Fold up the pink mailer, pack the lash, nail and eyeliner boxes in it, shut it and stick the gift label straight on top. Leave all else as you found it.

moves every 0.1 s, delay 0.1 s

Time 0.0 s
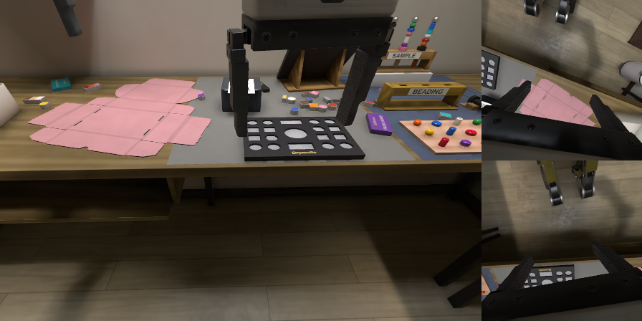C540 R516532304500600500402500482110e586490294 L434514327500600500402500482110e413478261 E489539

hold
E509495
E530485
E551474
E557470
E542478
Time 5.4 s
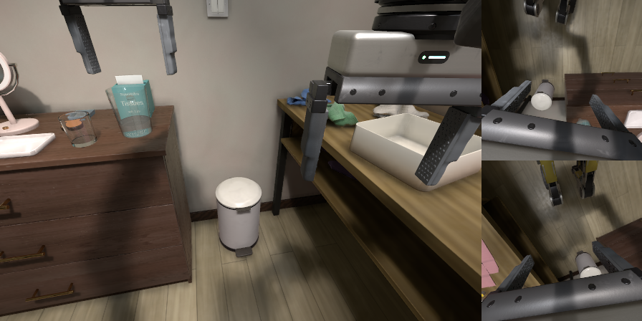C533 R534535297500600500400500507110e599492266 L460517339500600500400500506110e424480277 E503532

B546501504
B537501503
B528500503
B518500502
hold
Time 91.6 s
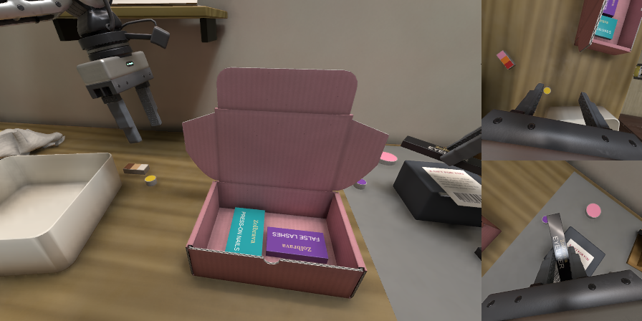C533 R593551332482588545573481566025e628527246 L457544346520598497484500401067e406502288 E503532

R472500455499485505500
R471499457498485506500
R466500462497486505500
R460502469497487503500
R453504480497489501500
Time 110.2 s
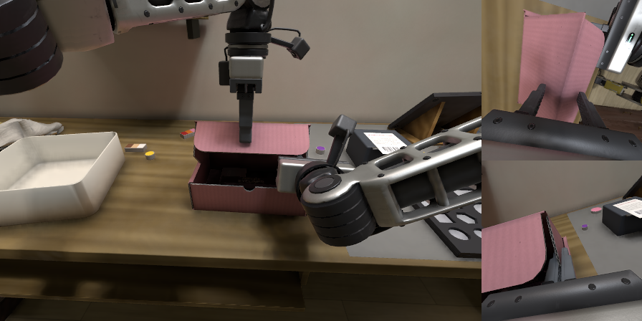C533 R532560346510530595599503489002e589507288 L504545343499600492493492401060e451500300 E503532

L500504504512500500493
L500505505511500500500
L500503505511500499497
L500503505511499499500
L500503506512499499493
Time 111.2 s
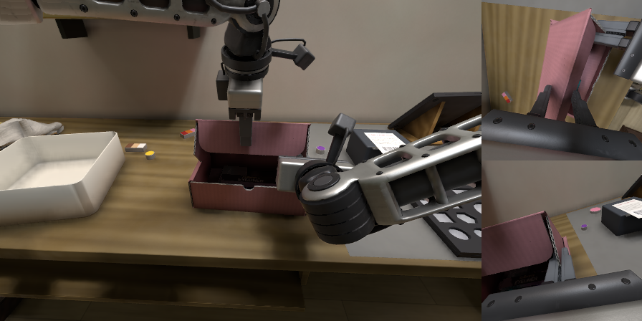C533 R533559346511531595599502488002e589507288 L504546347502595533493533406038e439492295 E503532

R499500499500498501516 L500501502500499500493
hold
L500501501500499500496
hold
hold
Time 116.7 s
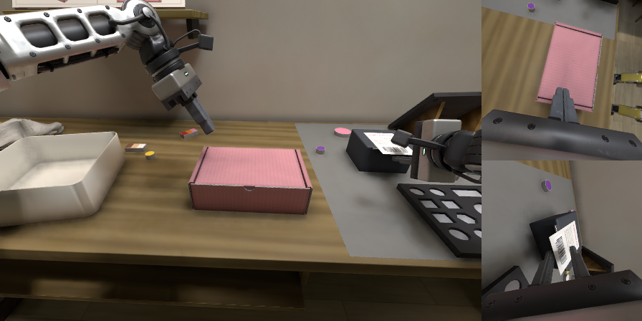C533 R593563363508547588504412547030e625525253 L486549357550587497493500400000e418512300 E503532

hold
hold
R500500500500500500470
hold
hold
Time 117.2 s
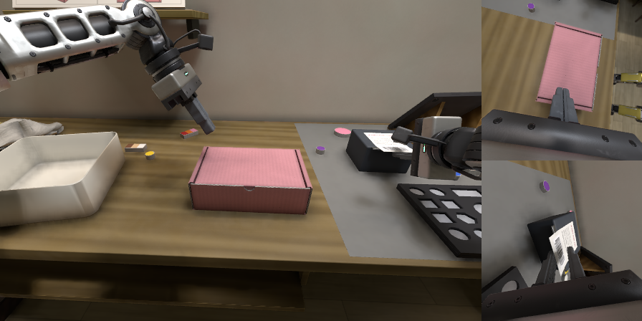C533 R593562363508547588504412547006e625525253 L486549357550587497493500400000e418512300 E503532

hold
hold
hold
R500499500
R500490502
R501480504
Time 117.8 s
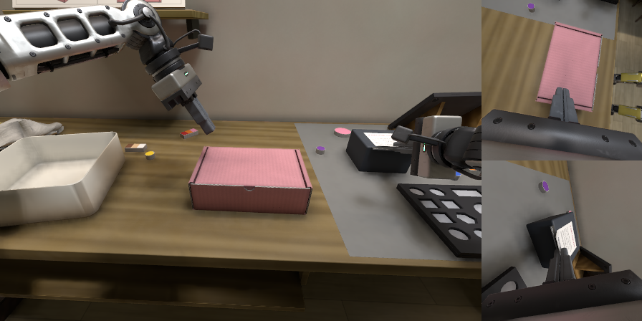C533 R593562363508547588504412546000e625525253 L486549357550587497493500400000e418512300 E503532

R501472506
R500474506e497487501
R500471503e497487500
R500470501e497487499
R500481500e499493498
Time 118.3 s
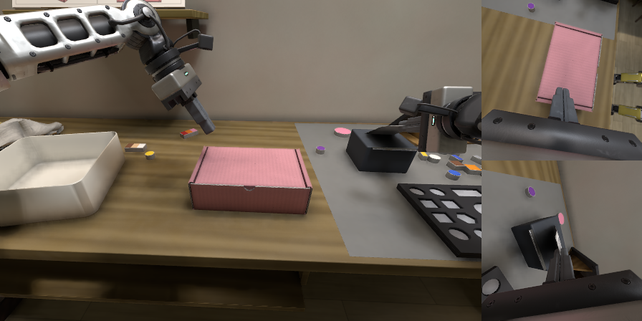C533 R593548365508547588504412547000e624519254 L486549357550587497493500400000e418512300 E503532

R500493500
hold
hold
R479500495 L500500504
R458501490 L500500508
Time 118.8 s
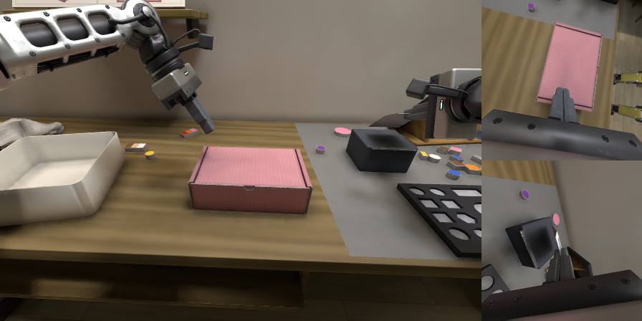C533 R594543365508547588504412547000e623517254 L486549357550587497493500400000e418512300 E503532

R449500489 L500501506
R450500489e486487520
R451501489500499500500e483485521
R451500489e481485522
R451500488e477486524
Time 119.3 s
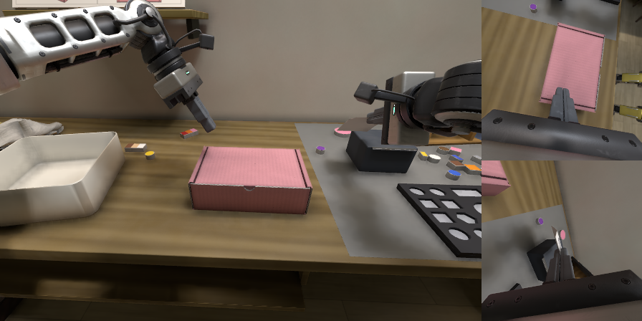C533 R568543360508547588504412547000e617512263 L486549359550587497493500400000e420513301 E503532

R451500488e474486525 Le501497499
R451501489e471487526
R451501489e467487526
R451500489e464487524
R451500489e462488522
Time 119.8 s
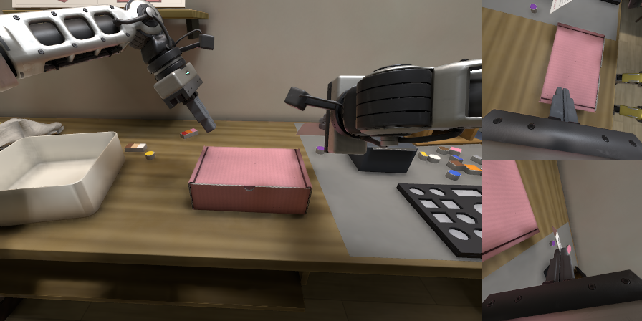C533 R541543354508547588504412547000e602504277 L486549359550587497493500400000e420512301 E503532

R451500488e460491521
R451500488500499500500e458492518
R451500489e456493515
R455500490
R472501493
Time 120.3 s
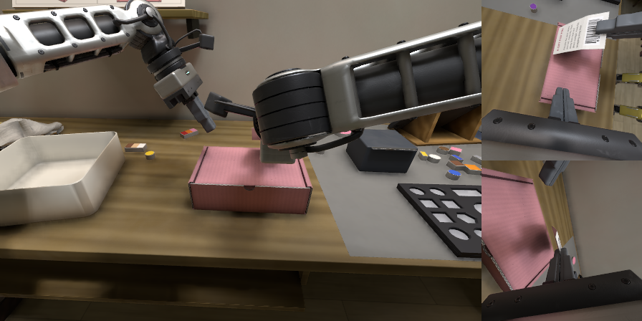C533 R513543347507547588503412547000e578499288 L486549359550587497493500400000e420512301 E503532

hold
R500500500
hold
R500501501
R500508502
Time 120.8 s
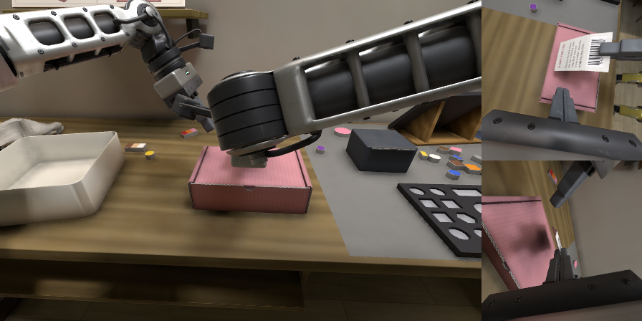C533 R506543346507547588503412547000e572498290 L486549359550587497493500400000e420512301 E503532

R499515504
R498515503
R499511500
R500510495
R500512492 L503501501
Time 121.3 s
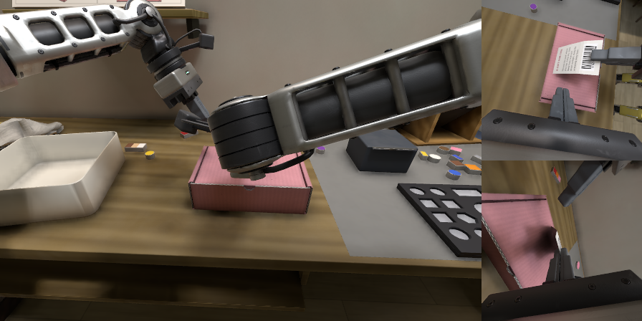C533 R506549347507547588503412547000e570501292 L486549359550587497493500400000e420512301 E503532

R500514491 L519510503
R500515492 L537518504
R500516494 L544518502
R499517495 L541514499
R499517496 L528517499500500500500
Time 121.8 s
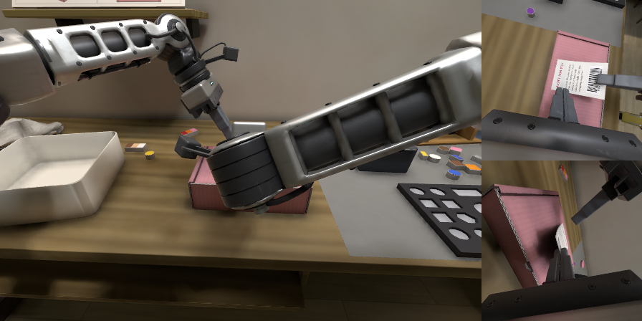C533 R506557342507547588503412547000e569504294 L499555360550587496493500400000e429514304 E503532

R500516497 L514521499
R500509499 L505520500
R500503499 L501516500
L500509500
hold
